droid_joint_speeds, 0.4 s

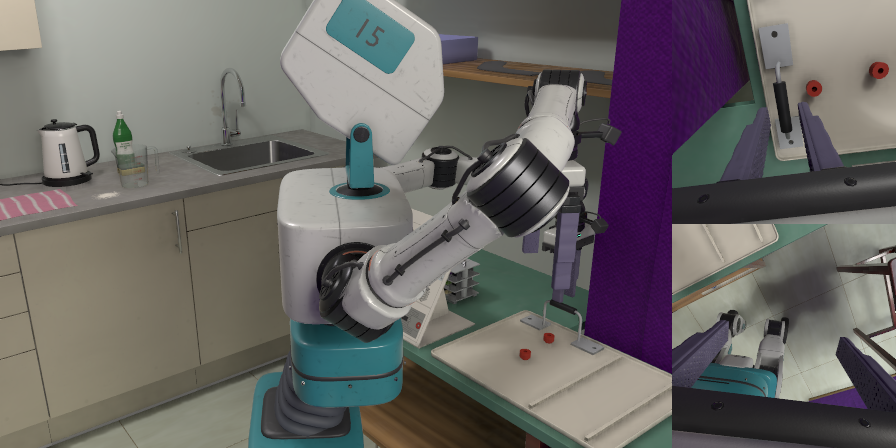R joints 144 36 -105 104 -44 98 -114, 342 -147 406, 0 0 -100, 0 -100 0, 128. L joints 91 43 -96 68 -87 84 -32, 572 330 115, 1 0 -100, -84 -55 0, 34. Torso joints 376. Base. Camera -12 -1095 821, 3 94 -34, 100 -5 -2

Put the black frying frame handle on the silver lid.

[0.00, 0.00, 0.00, 0.00, 0.00, 0.00, 0.00, 0.00, -0.13, -0.03, -0.02, -0.04, -0.05, -0.13, 0.01, 0.73, 0.000, 0.000, 0.000, 0.000]
